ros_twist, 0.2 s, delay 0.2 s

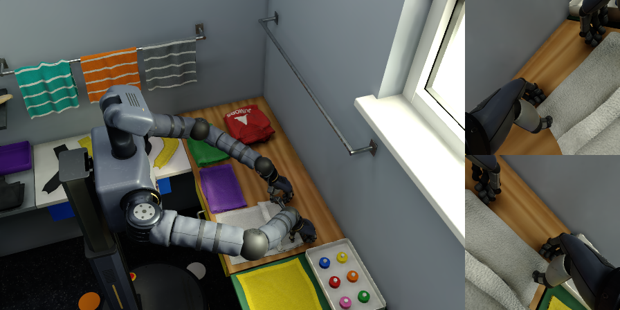R 633 -144 823, -15 -3 -99, 96 22 -16, 39, tips 15 21 124, 21 74 125, 4 74 125, -12 74 122, -27 77 109. L 621 55 822, -15 2 -99, -98 15 15, 38, tips 15 -20 124, 21 -74 125, 4 -74 125, -12 -74 122, -28 -77 109. Base. Camera 119 -1082 2397, 18 67 -73, 97 -26 -1

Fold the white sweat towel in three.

right_twist: {linear: {x: 0.000, y: 0.000, z: 0.000}, angular: {x: 0.00, y: 0.00, z: 0.00}}
right_gripper: {position: 0.027}
right_thumb: {thumb_x: 0.000, thumb_y: 0.012, thumb_z: 0.000}
right_index: {index_x: 0.000, index_y: -0.012, index_z: 0.000}
right_middle: {middle_x: 0.000, middle_y: -0.016, middle_z: 0.000}
right_ring: {ring_x: 0.000, ring_y: -0.016, ring_z: 0.000}
right_little: {little_x: 0.000, little_y: -0.018, little_z: 0.000}
left_twist: {linear: {x: 0.000, y: 0.000, z: 0.000}, angular: {x: 0.00, y: 0.00, z: 0.00}}
left_gripper: {position: 0.026}
left_thumb: {thumb_x: 0.000, thumb_y: -0.012, thumb_z: 0.000}
left_index: {index_x: 0.000, index_y: 0.022, index_z: 0.000}
left_middle: {middle_x: 0.000, middle_y: 0.016, middle_z: 0.000}
left_ring: {ring_x: 0.000, ring_y: 0.016, ring_z: 0.000}
left_little: {little_x: 0.000, little_y: 0.018, little_z: 0.000}
cmd_vel: {linear: {x: 0.000, y: 0.000}, angular: {z: 0.00}}
